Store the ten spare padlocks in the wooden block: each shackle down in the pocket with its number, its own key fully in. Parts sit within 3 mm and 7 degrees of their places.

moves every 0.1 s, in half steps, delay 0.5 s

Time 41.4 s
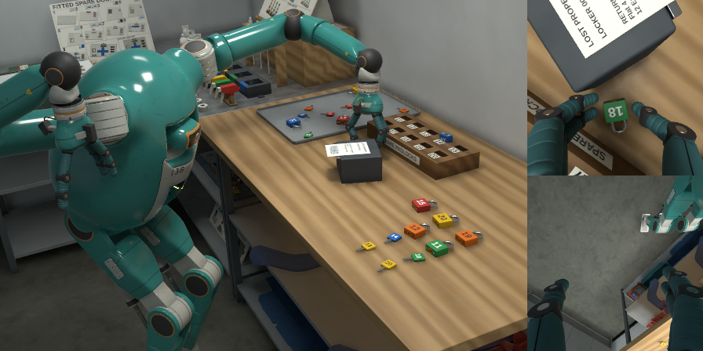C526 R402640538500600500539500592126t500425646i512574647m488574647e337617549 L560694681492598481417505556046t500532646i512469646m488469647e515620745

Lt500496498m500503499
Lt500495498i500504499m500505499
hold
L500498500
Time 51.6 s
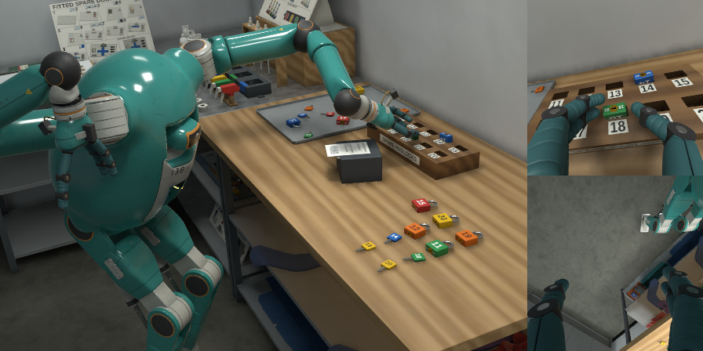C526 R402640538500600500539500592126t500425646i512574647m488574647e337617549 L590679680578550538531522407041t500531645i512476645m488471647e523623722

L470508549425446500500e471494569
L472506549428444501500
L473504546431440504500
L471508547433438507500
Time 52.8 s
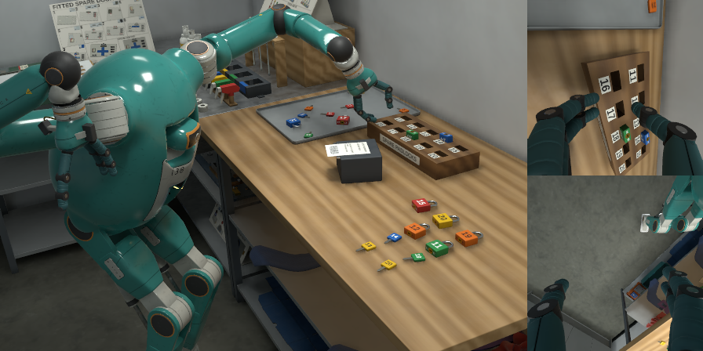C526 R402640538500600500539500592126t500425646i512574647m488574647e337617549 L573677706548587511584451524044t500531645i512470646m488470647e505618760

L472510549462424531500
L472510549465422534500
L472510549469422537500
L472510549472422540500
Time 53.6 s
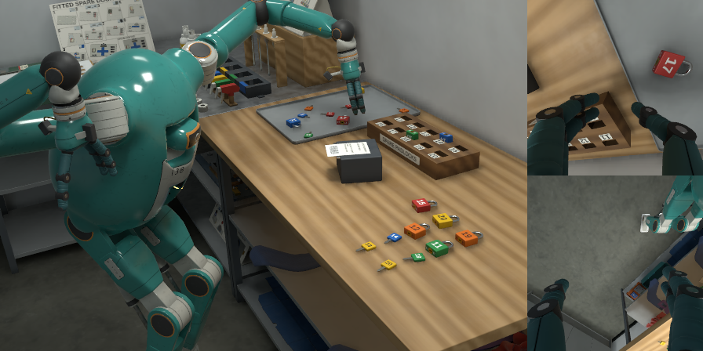C526 R402640538500600500539500592126t500425646i512574647m488574647e337617549 L559681727515598483503517599044t500531645i512470646m488470647e488613774

L480524534492450535500
L486526522496466524500
L492522511497482512500
L497516504
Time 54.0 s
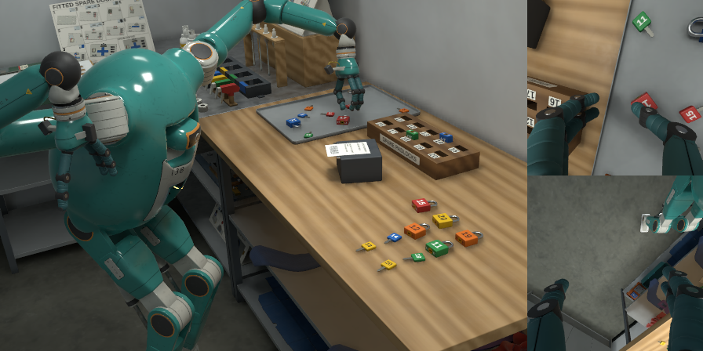C526 R402640538500600500539500592126t500425646i512574647m488574647e337617549 L552683737498595470441523578044t500531645i512470646m488470647e485612776

hold
L500502500
hold
hold
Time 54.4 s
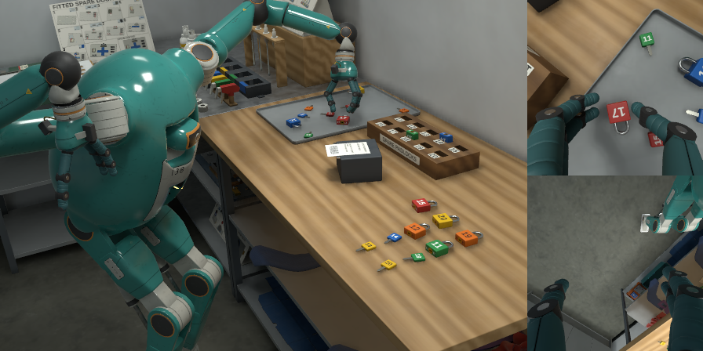C526 R402640538500600500539500592126t500425646i512574647m488574647e337617549 L548688743487592462415510552044t500531645i512470646m488470647e485613776

hold
L500508500
L499516498500502500500
L500524496
L501530497t500496500i500504500m500505500
L500526500t500495500i500505500
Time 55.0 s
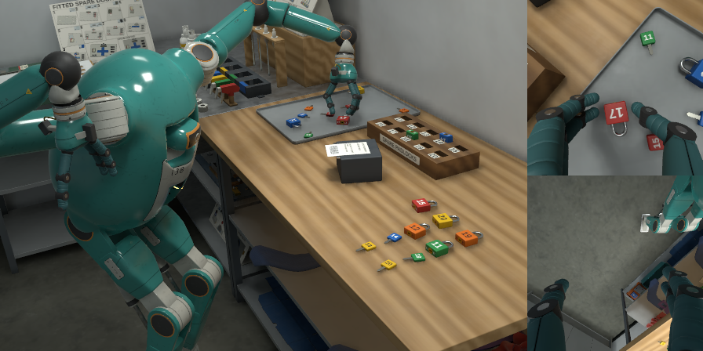C526 R402640538500600500539500592126t500425646i512574647m488574647e337617549 L548690743487591461414509551044t500531645i512470646m488470647e486614776

L498518501t500495500m500506500
Lt500495500i500505500m500506500
L500504500t500495500i500505500m500501500
Lt500498499i500501500m500502499
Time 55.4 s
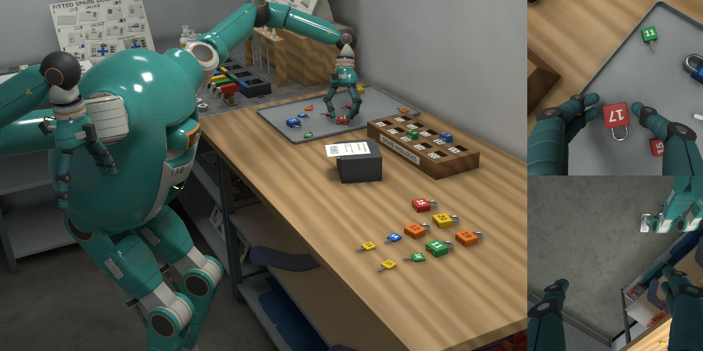C526 R402640538500600500539500592126t500425646i512574647m488574647e337617549 L548694743487591462415509552044t500531645i512470646m488470647e487615776

Lt500497499i500500499m500504499
L502502499t500496499i500501500m500506499
hold
L502500499
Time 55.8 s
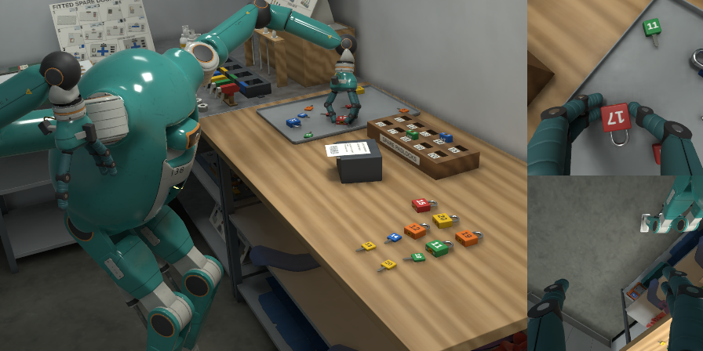C526 R402640538500600500539500592126t500425646i512574647m488574647e337617549 L548697743487591462415509552034t500526646i512476646m488475647e488616775

L502490499502500499500
L501476497507502497500
L498456496519502493500
L497442493527502492500
L497448495526502490500
L498464496521502492500
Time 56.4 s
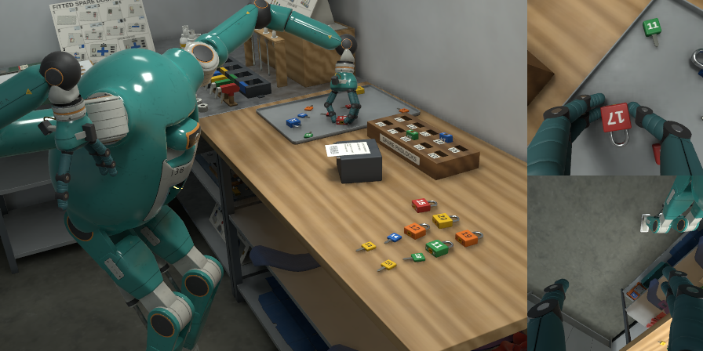C526 R402640538500600500539500592126t500425646i512574647m488574647e337617549 L548697743487591462415509552032t500525645i512478646m488475647e488616775

L502482499512502497500
hold
hold
hold
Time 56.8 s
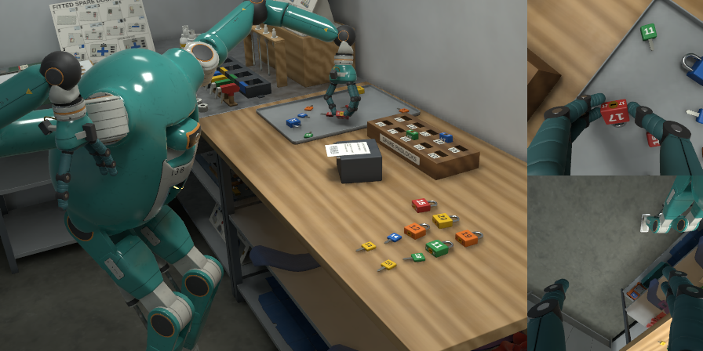C526 R402640538500600500539500592126t500425646i512574647m488574647e337617549 L548687742491597476416506554031t500525645i512479646m488475647e484611776

L502498495502512495500t500495499i500501499m500507498
L507496488503526488500t500493498i500503499m500508498
L514492478505546482500t500492498m500509498
L519488471510564475500i500503500
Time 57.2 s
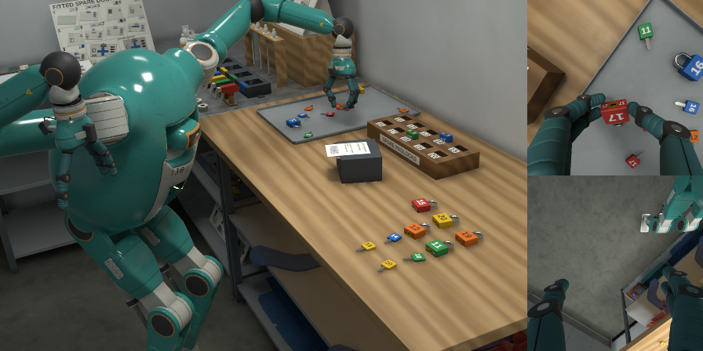C526 R402640538500600500539500592126t500425646i512574647m488574647e337617549 L548684742494599484417504555031t500525645i512479646m488475647e483611776

L523486465515578471500m500510497
L525484464517584470500
L525486464522584472500
L525486464526586475500
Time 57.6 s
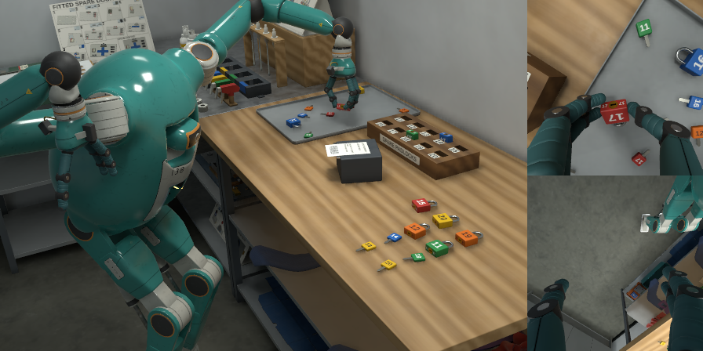C526 R402640538500600500539500592126t500425646i512574647m488574647e337617549 L549683741497599485423507563030t500525645i512480646m488475647e483611776

L526486461529586477500
L527486463534584478500
L525486464537582480500
L525486464540582481500
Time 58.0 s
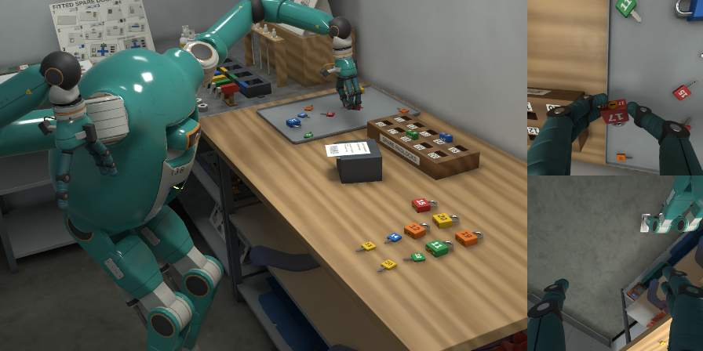C526 R402640538500600500539500592126t500425646i512574647m488574647e337617549 L554681734511599493470510595028t500524645i512482646m488475647e485611776

L526488461543582484500e528508480
L527486463547578487500
L527486463551578487500
L525488464555576490500
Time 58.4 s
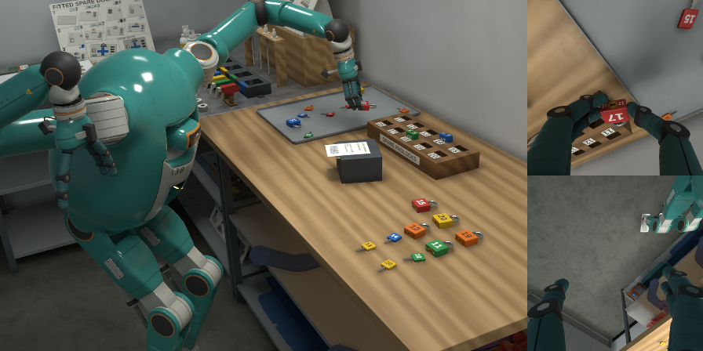C526 R402640538500600500539500592126t500425646i512574647m488574647e337617549 L560678726527596503534487593028t500524645i512482646m488475647e489613773

L527488463556574491500
L527488463559570494500
L525488464564568494500
L527488463567566497500
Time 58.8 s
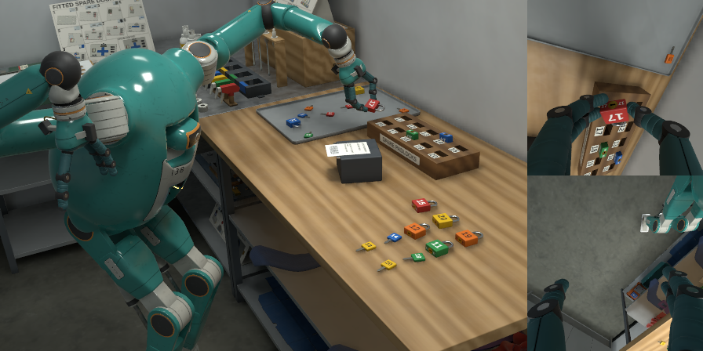C526 R402640538500600500539500592126t500425646i512574647m488574647e337617549 L567674718543589512577457547028t500524645i512483646m488475647e495616769

L527488463568564499500e533506462
L527488463571560500500e532500460
L526488466573556501500
L524494467571550504500
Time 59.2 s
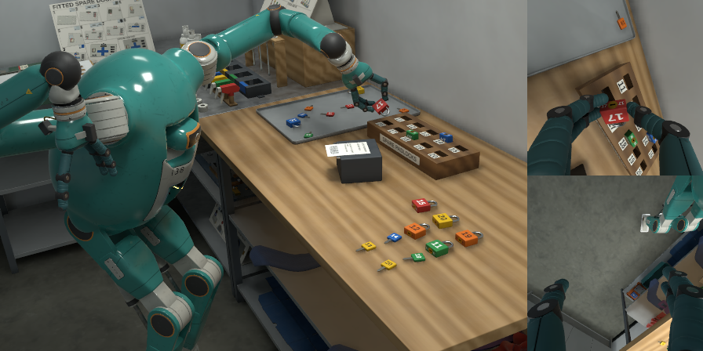C526 R402640538500600500539500592126t500425646i512574647m488574647e337617549 L574671710559578522580448470028t500524645i512483646m488475647e505621761

L520502473559540503500
L515514480546528503500
L510518489525516501500
L505516496509508500500
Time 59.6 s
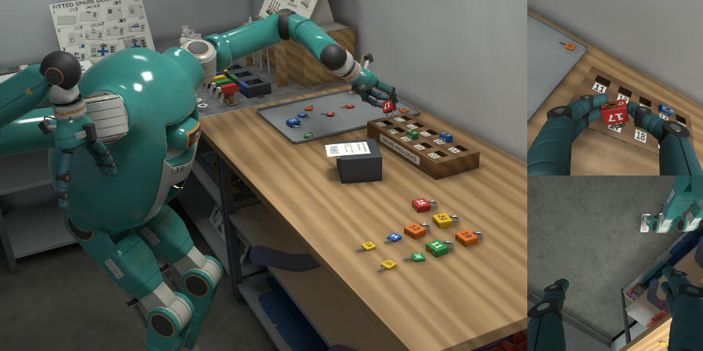C526 R402640538500600500539500592126t500425646i512574647m488574647e337617549 L579668703570566528557473422028t500524645i512483646m488475647e510621754

L500510500
L497502499500500500500
hold
L500500500
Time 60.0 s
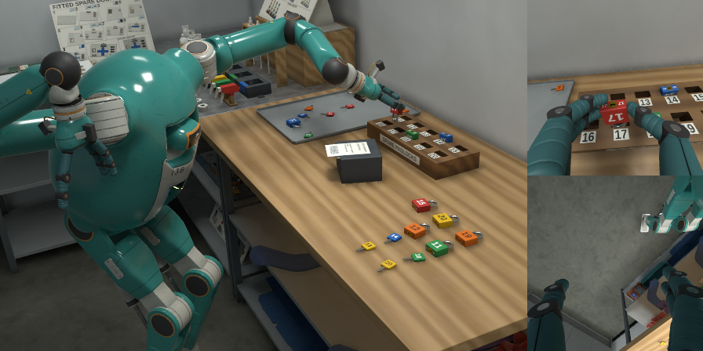C526 R402640538500600500539500592126t500425646i512574647m488574647e337617549 L584669697577554533530515406028t500524645i512483646m488475647e515623746

hold
hold
hold
L508504503504498500500
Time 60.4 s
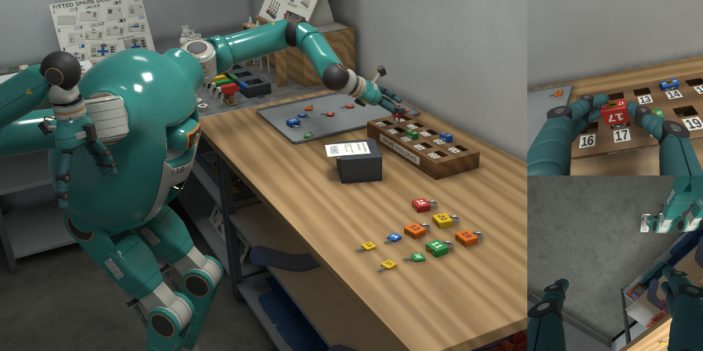C526 R402640538500600500539500592126t500425646i512574647m488574647e337617549 L585671696578553533527519406028t500524645i512483646m488475647e515624745

L515508504506496499500
L515516504506494499500
L512522503
L504524500502498499500
L496524497
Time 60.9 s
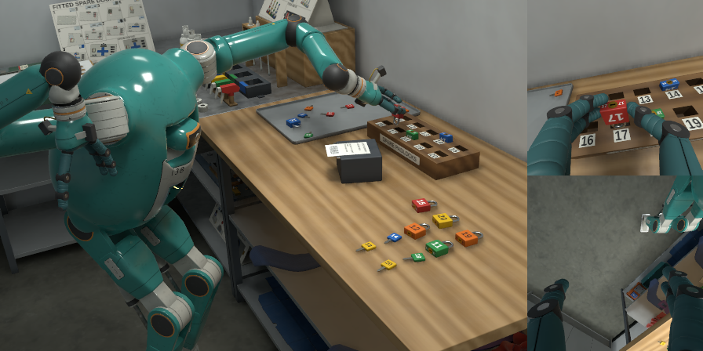C526 R402640538500600500539500592126t500425646i512574647m488574647e337617549 L585671696578553533527519406028t500524645i512483646m488475647e515624745

L489518496
L484510494
L481506491
L481504491
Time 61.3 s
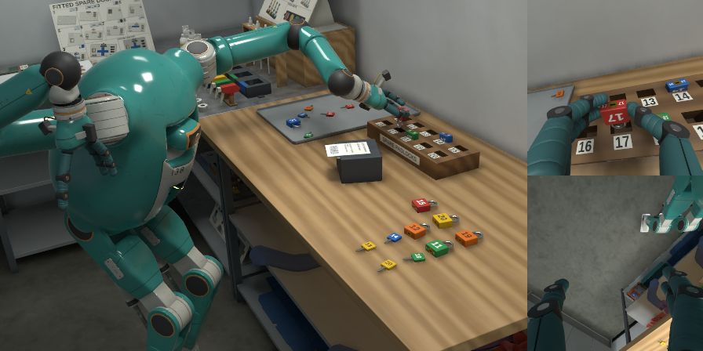C526 R402640538500600500539500592126t500425646i512574647m488574647e337617549 L588675697577551538530523407028t500524645i512483646m488475647e517627742

L483502492
L489500496
L495500498
L500502500
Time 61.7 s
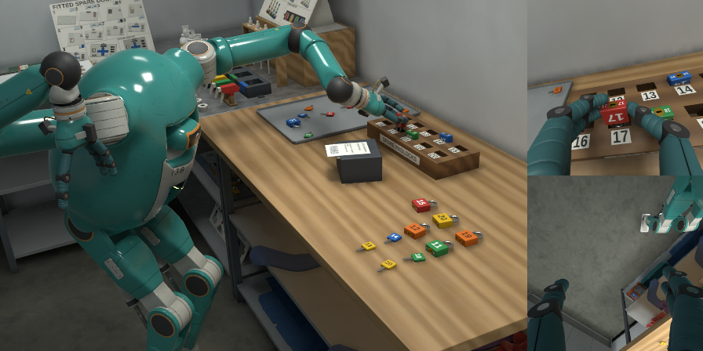C526 R402640538500600500539500592126t500425646i512574647m488574647e337617549 L585678696577551538530523408028t500524645i512483646m488475647e517629741

L511502504
L519504507
L514504507
L504504503
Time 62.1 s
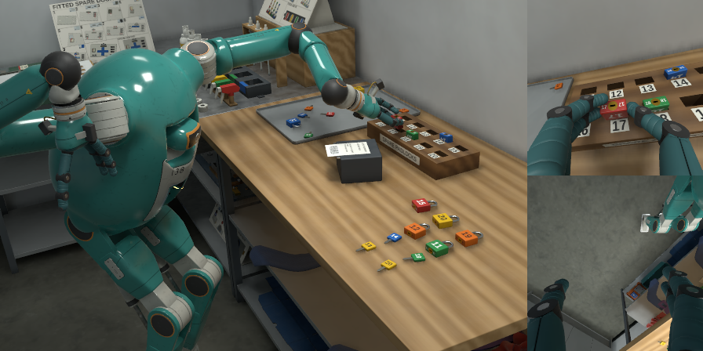C526 R402640538500600500539500592126t500425646i512574647m488574647e337617549 L583679695577551538530523408028t500524645i512483646m488475647e518629741

hold
hold
hold
L500500500502500499500
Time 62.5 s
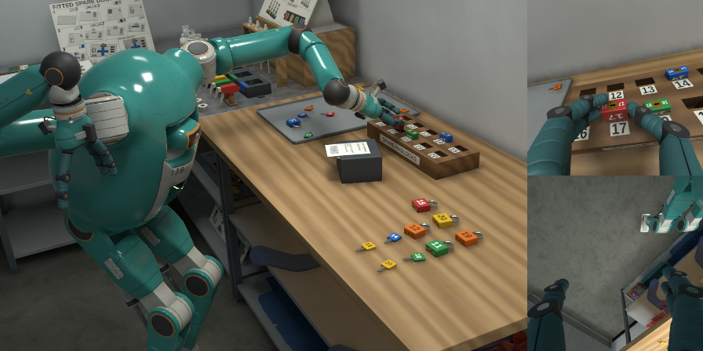C526 R402640538500600500539500592126t500425646i512574647m488574647e337617549 L585680696577551538530523408028t500524645i512483646m488475647e518629741

L502504499503498496500
L501506497
L499508498501500497500
L500508500
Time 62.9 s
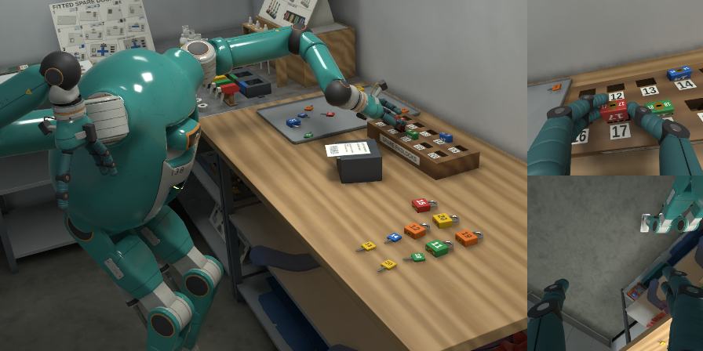C526 R402640538500600500539500592126t500425646i512574647m488574647e337617549 L585680696577551538530523408028t500524645i512483646m488475647e517630741

L500510500
L500510500
L498510501
L498510501e501498497
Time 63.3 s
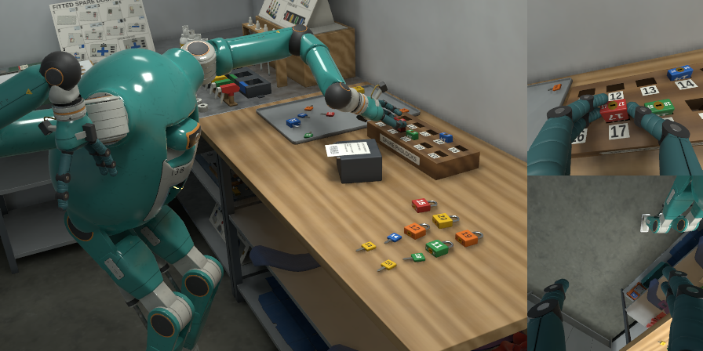C526 R402640538500600500539500592126t500425646i512574647m488574647e337617549 L585681696578549539531524408028t500524645i512483646m488475647e518630740

L500510500
L500508500
L500510500
L500508500
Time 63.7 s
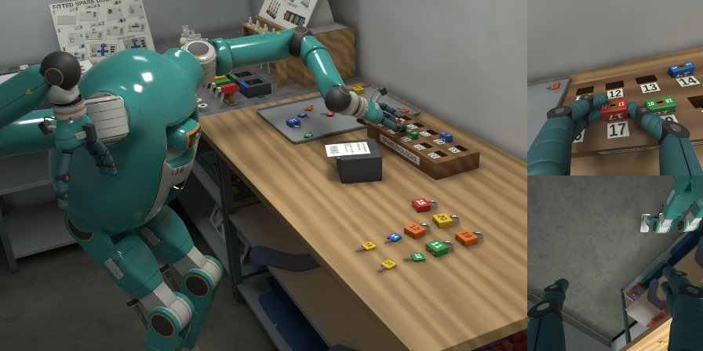C526 R402640538500600500539500592126t500425646i512574647m488574647e337617549 L585683696578549539531524408028t500524645i512483646m488475647e518632740

hold
L500500500500500500500
hold
hold
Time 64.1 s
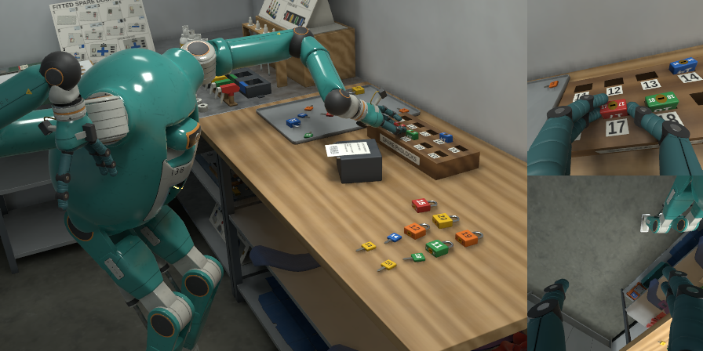C526 R402640538500600500539500592126t500425646i512574647m488574647e337617549 L585685696578548539531524408028t500524645i512483646m488475647e518632739

hold
hold
hold
hold
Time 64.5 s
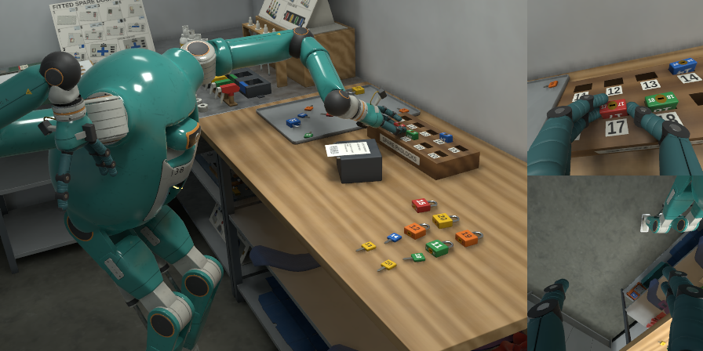C526 R402641538500600500539500592126t500425646i512574647m488574647e337617549 L585685696579548539532523408028t500523645i512483646m488474647e518632739

L500500500501500502500t500497500m500505499
Lt500501500m500499500
Lt500502500i500498500m500498500
Lt500503500i500496500m500497500
Lt500504500i500495500m500497500
L500502500t500505500i500496500m500497500
Lt500505500i500497500m500499500
Lt500505500
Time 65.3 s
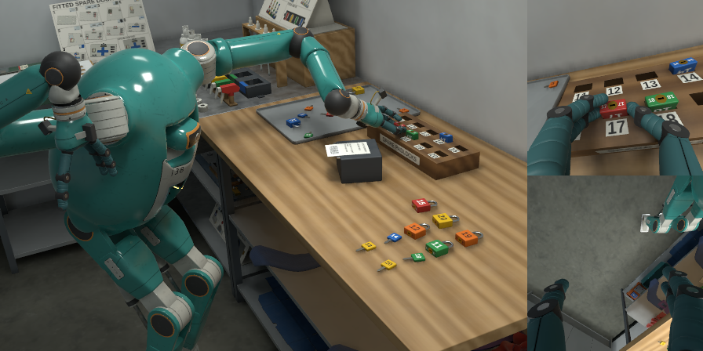C526 R402640538500600500539500592126t500425646i512574647m488574647e337617549 L585685696578548539531524408029t500524645i512482646m488473647e518632739

Lt500505501
Lt500505501
L499500498t500505501
L496498497t500505501
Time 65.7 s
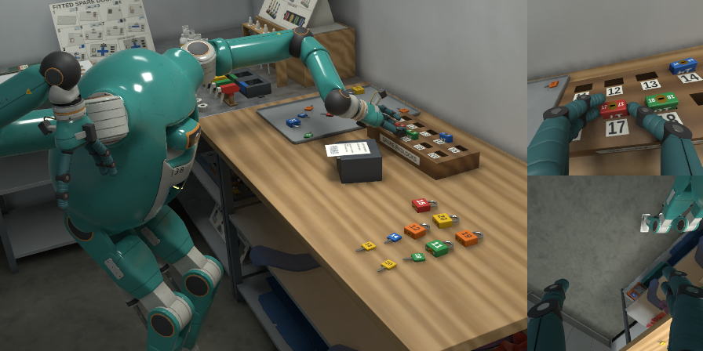C526 R402640538500600500539500592126t500425646i512574647m488574647e337617549 L585685696578548539531524408035t500526645i512478646m488470647e518632739

L493488499498500501500
L489478501496498502500t500504501i500498500
L476472511490492502500t500501500i500494500m500499499
L459476526478486506500t500499500i500494501
L439484544467478509500
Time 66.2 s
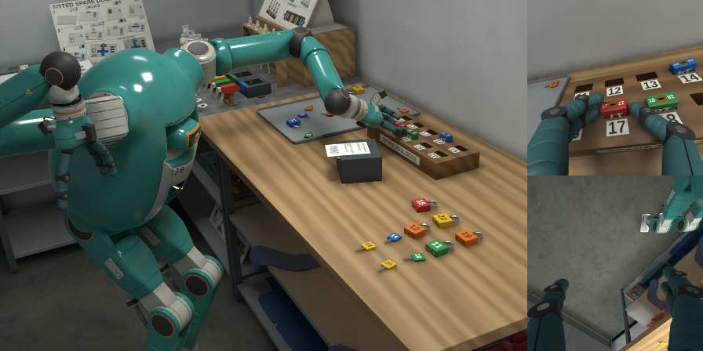C526 R402640538500600500539500592126t500425646i512574647m488574647e337617549 L585685696578548539531524408039t500529645i512477646m488470647e518632739

L421494562458468513500
L410500571453460518500
L406504573454454520500i500499500
L406506573456450519500m500501500
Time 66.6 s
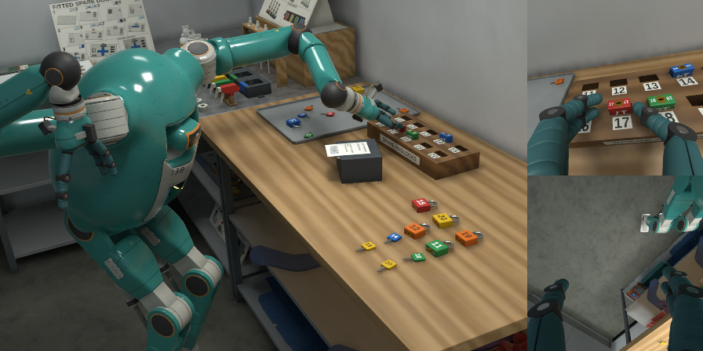C526 R402640538500600500539500592126t500425646i512574647m488574647e337617549 L579680698575554539536516408045t500533646i512472646m488469647e516628744

L404506574458448520500
L404506574462446522500
L405506576466444522500
L407506575471442523500
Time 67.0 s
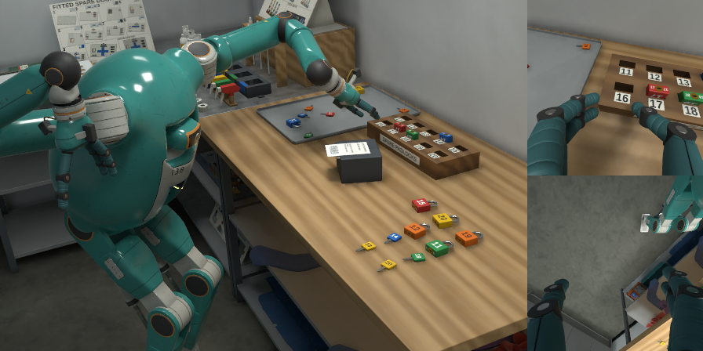C526 R402640538500600500539500592126t500425646i512574647m488574647e337617549 L560680713557574536560492420045t500532646i512470647m488469646e505622761

L407506575475440523500e406458535
L407508575479440525500e410470529
L412510570483442526500
L425516562489450523500
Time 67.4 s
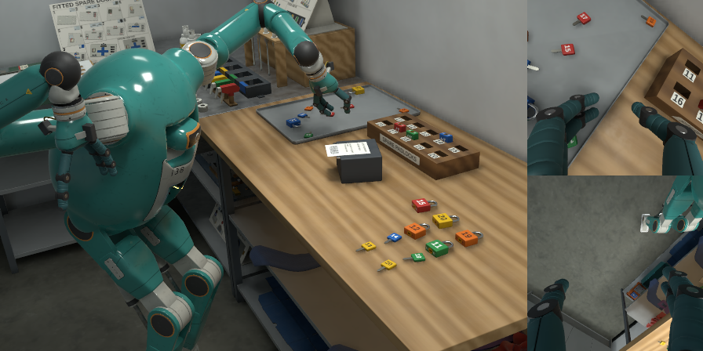C526 R402640538500600500539500592126t500425646i512574647m488574647e337617549 L538682729532590530587484454045t500532646i512470647m488470646e486611775

L443522547494462516500
L463524529499476512500
L484520512499488507500
L495514504
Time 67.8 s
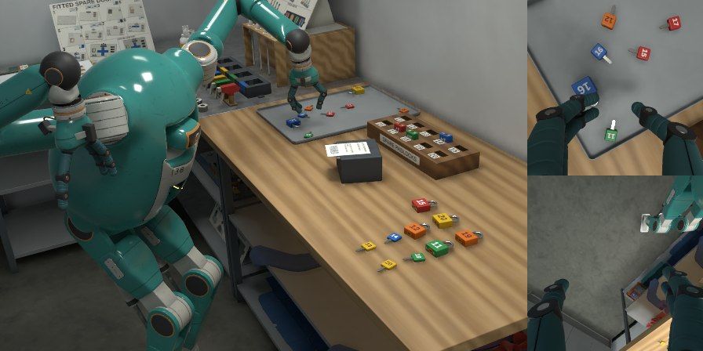C526 R402640538500600500539500592126t500425646i512574647m488574647e337617549 L520683743507597523600494493045t500532646i512470647m488470646e470605781

hold
hold
hold
hold
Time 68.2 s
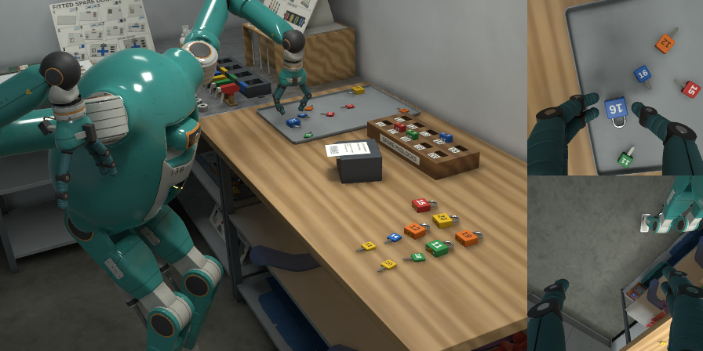C526 R402640538500600500539500592126t500425646i512574647m488574647e337617549 L508688752491598519598505518045t500532646i512470647m488470646e460601782

L502508499
L502516499501502497500
L502526499
L500532500t500495500i500504500m500504500
L500528500i500505500m500505500
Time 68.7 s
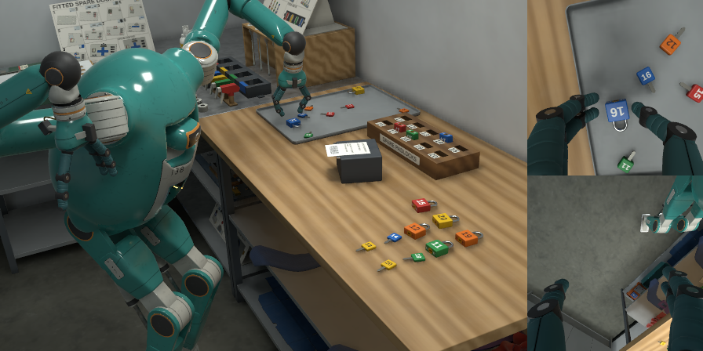C526 R402640538500600500539500592126t500425646i512574647m488574647e337617549 L508689752490598519598506519045t500532646i512470647m488470646e460601782

L500518500t500495500i500505500
L500508500t500494500i500505500m500505500
Li500505500m500505500
Lt500499500i500501500m500501500
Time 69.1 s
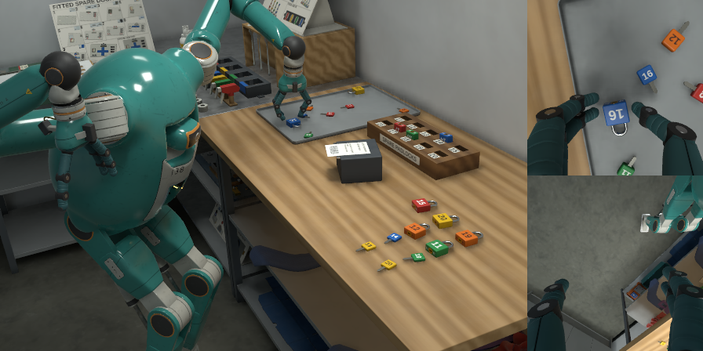C526 R402640538500600500539500592126t500425646i512574647m488574647e337617549 L508694752492598519598505518045t500532646i512470647m488470646e462601782

Lt500497498i500501499m500503499
hold
Lt500495498i500503499m500505499
Lt500495499i500502500
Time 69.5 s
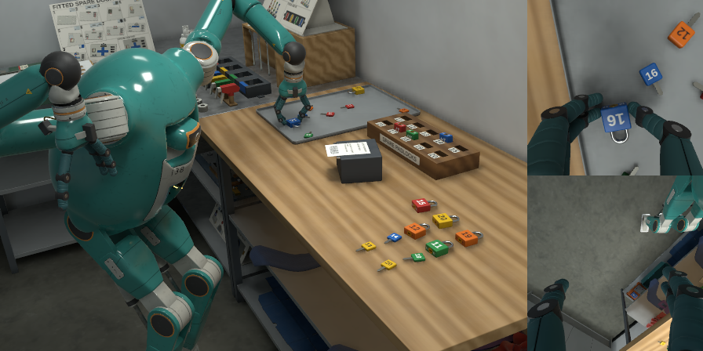C526 R402640538500600500539500592126t500425646i512574647m488574647e337617549 L508697752492598519598505518033t500526646i512476647m488474647e464602782

L500492500
L501482497497500499500
L503466496494500496500e469496506
L506452493489500494500e458498509
